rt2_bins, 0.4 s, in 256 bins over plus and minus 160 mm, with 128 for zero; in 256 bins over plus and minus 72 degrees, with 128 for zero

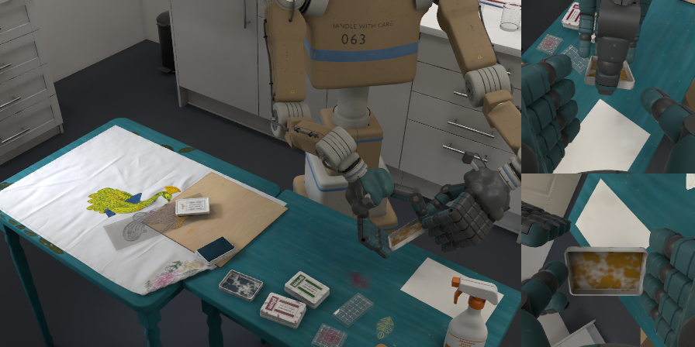R 662 -59 166, 36 57 -74, -5 -78 -63, 91, tips 0 -61 180, 43 55 184, 14 55 184, -14 55 184, -43 55 184. L 673 23 193, -6 -77 -63, -98 18 -12, 76, tips 0 53 180, 43 -50 184, 14 -50 184, -14 -50 184, -43 -50 184. Camera 1686 -539 1147, -79 11 -60, 14 99 -1

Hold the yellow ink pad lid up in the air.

0 128 128 128 128 128 128 131 128 128 128 128 128 128 128 128 128 128 128 128 128 128 128 125 94 102 128 128 128 131 128 128 128 128 128 128 128 128 128 128 128 128 128 128 128
